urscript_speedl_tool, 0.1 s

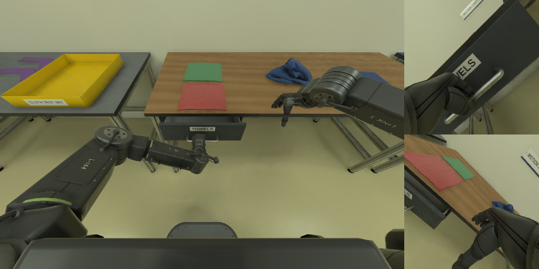R 289 354 375, 0 100 0, 0 0 100, 81, tips 13 -10 103, 18 89 104, 3 90 105, -11 90 102, -24 88 86. L -2 590 414, 0 87 50, -2 50 -87, 0, tips 13 -37 103, 18 -48 105, 3 -47 104, -10 -51 102, -23 -52 92. Base. Head 0 52. Camera 1269, 0 79 62, 100 0 0

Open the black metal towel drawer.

speedl(in_tool([0.000, 0.000, 0.000, 0.00, 0.00, 0.00]), a=5) # right
rq_move(0) # right
set_thumb([0.000, 0.000, 0.000]) # right
set_index([0.000, 0.000, 0.000]) # right
set_middle([0.000, 0.000, 0.000]) # right
set_ring([0.000, 0.000, 0.000]) # right
set_little([0.000, 0.000, 0.000]) # right
speedl(in_tool([0.009, 0.016, -0.009, 0.00, 0.00, 0.00]), a=5) # left
rq_move(255) # left
set_thumb([0.000, 0.000, 0.000]) # left
set_index([0.000, 0.000, 0.000]) # left
set_middle([0.000, 0.000, 0.000]) # left
set_ring([0.000, 0.000, 0.000]) # left
set_little([0.000, 0.000, 0.000]) # left
set_base([0.000, 0.000, 0.00])
set_head([0.00, 0.00])
